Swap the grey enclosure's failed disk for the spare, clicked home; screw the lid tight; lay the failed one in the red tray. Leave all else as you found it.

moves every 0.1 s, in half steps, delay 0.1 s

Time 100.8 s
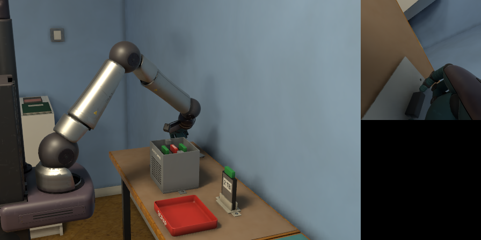C517 R506654659524595518441500581035t515513624i514581625m506544566r490540558l478541552e460550583

R499480498m500500506r500500503
R499446498500504500500r500500502l501500502
R498406491500506500500m500499503r500500502
R497372481500510500500r500500502
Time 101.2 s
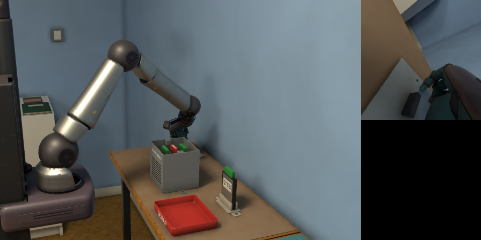C517 R506649659524595518442500581036t515512624i515582625m506544573r490540563l478540556e459549583

R494358459500512500500m500500501r500500502l500500502
R490360432500514500500r500500502
R487378404500516502500r500500502l500500502
R485404377500516502500
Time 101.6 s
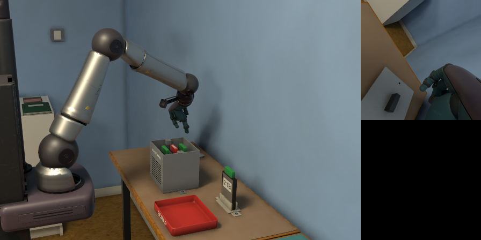C517 R505627652526595516447500585036t515512624i515582625m506544574r490540565l478540558e448540575

R484434358500514502500
R481462345498512500500l500499501
R479482338498512500500
R479494336498512500500
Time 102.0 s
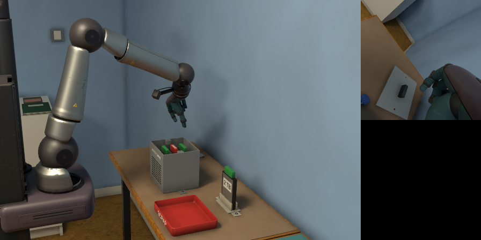C517 R502617629527595514455500589036t515512624i515582625m506544574r490540566l478539560e436532561

R479500338500512500500
R480506340500512500500
R481520368500510502500
R487544410500508502500
